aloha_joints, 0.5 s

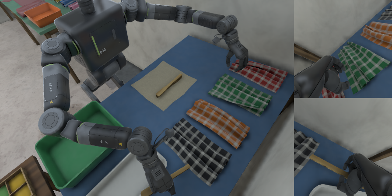R joints 75 37 -74 70 44 -66 56, 661 -285 63, 0 -1 -100, 95 -31 0, 10, tips 17 29 106, 18 64 107, 6 45 63, -10 42 56, -22 42 51. L joints 61 55 -49 79 64 -63 9, 599 390 102, 0 0 -100, -99 14 0, 35, tips 15 -22 125, 21 -71 126, 4 -72 125, -12 -72 122, -27 -74 109. Torso joints 272. Base. Camera 754 -367 740, -48 39 -79, 74 66 -12
[1.064, 0.959, -0.850, 1.382, 1.119, -1.099, 0.152, 0.36, 0.015, -0.022, 0.125, 0.021, -0.071, 0.126, 0.004, -0.072, 0.125, -0.012, -0.072, 0.122, -0.027, -0.074, 0.109, 1.303, 0.651, -1.291, 1.230, 0.775, -1.156, 0.978, 0.11, 0.017, 0.029, 0.106, 0.018, 0.064, 0.107, 0.006, 0.045, 0.063, -0.010, 0.042, 0.056, -0.022, 0.042, 0.051, 0.272, 0.000, 0.000, 0.000]

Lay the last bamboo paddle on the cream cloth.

[1.063, 0.958, -0.851, 1.380, 1.118, -1.097, 0.152, 0.36, 0.015, -0.022, 0.125, 0.021, -0.071, 0.126, 0.004, -0.071, 0.125, -0.012, -0.072, 0.122, -0.027, -0.073, 0.109, 1.296, 0.595, -1.343, 1.442, 0.714, -1.268, 1.141, 0.00, 0.017, 0.033, 0.105, 0.018, 0.060, 0.106, 0.006, 0.045, 0.063, -0.011, 0.042, 0.056, -0.022, 0.042, 0.050, 0.273, 0.000, 0.000, 0.000]
